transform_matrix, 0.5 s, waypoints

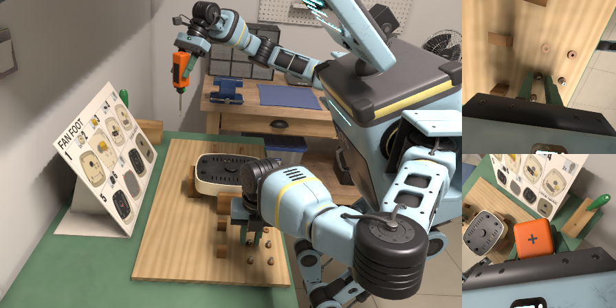R 620 -257 1104, 37 39 -84, 72 -70 0, 42. L 419 222 836, -1 -9 -100, -100 6 1, 24. Base. Camera 572 849 1450, -11 -86 -50, -99 8 9
right matrix: 0.586 0.719 0.375 0.620 0.603 -0.695 0.392 -0.257 0.542 -0.003 -0.840 1.104; gripper: 0.042
left matrix: -0.063 -0.998 -0.013 0.419 -0.994 0.064 -0.086 0.222 0.087 0.007 -0.996 0.836; gripper: 0.024
base: 0.000 0.000 0.000

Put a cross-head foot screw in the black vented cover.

right matrix: 0.585 0.719 0.376 0.619 0.602 -0.695 0.392 -0.257 0.543 -0.003 -0.840 1.105; gripper: 0.032
left matrix: -0.058 -0.998 -0.013 0.418 -0.995 0.059 -0.086 0.222 0.087 0.007 -0.996 0.836; gripper: 0.000
